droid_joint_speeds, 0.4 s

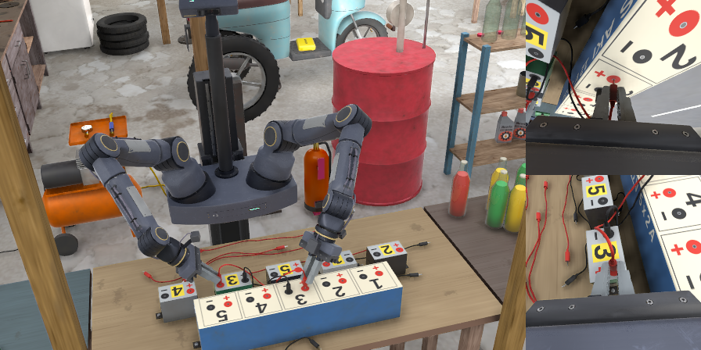R joints 31 50 30 91 3 45 -99, 525 -131 119, 6 70 -71, 100 -9 0, 11. L joints 21 55 36 74 -27 42 -48, 644 116 155, 29 -49 -82, 86 50 0, 11. Torso joints 547. Base. Camera 1856 -227 1282, -83 16 -53, 22 97 -5

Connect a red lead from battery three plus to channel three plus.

[-0.04, 0.10, -0.09, -0.04, -0.07, -0.04, 0.00, 1.00, -0.02, 0.11, -0.08, -0.04, -0.04, 0.00, -0.01, 1.00, -0.001, 0.000, 0.000, 0.000]
